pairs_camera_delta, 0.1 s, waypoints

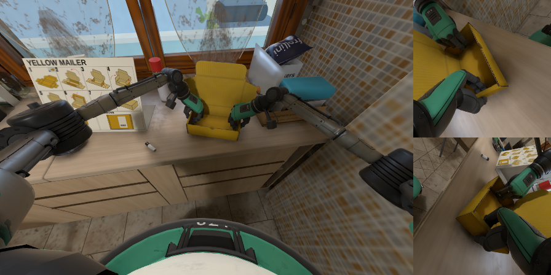R 141 -54 635, 7 41 91, -99 -5 10, 4, tips 17 33 125, 22 53 123, 5 51 121, -11 44 55, -23 41 51. L -71 -86 650, -26 47 84, -96 -20 -19, 5, tips 13 -39 123, 23 -57 124, 4 -60 125, -10 -43 56, -22 -42 51. Base. Head 3 50. Camera 494, 0 -61 -79

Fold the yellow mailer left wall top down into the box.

R: position x=+5 y=+12 z=+14 rotation rx=-1.1 ry=-0.3 rz=+0.8 grip=-3 thumb thumb_x=+0 thumb_y=+2 thumb_z=+0 index index_x=+0 index_y=+0 index_z=+1 middle middle_x=-2 middle_y=+0 middle_z=+0 ring ring_x=+0 ring_y=-1 ring_z=+2 little little_x=+0 little_y=+0 little_z=+0 | L: position x=-2 y=+1 z=+5 rotation rx=-0.2 ry=-0.7 rz=+0.0 grip=-4 thumb thumb_x=+8 thumb_y=-38 thumb_z=-23 index index_x=-2 index_y=+12 index_z=-5 middle middle_x=+1 middle_y=+16 middle_z=-7 ring ring_x=+0 ring_y=+1 ring_z=+1 little little_x=+0 little_y=+0 little_z=+0 | base forward=+0 left=+0 turn_left=+0.0 | head pan=-0.2 tilt=-0.1
